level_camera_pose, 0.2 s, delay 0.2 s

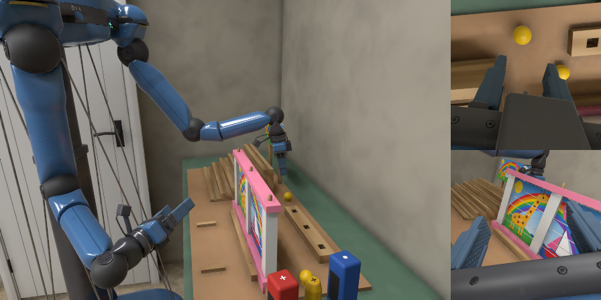R -141 372 696, 54 -19 82, 67 -49 -55, 94. L 220 426 1095, 17 98 -2, -12 0 -99, 47. Base. Camera 581, -1 29 96, 100 3 0
R465593424554481582567451445094 L555606524517598498488500401047 B500500500

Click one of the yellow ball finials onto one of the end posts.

L559625525518598498488500401047
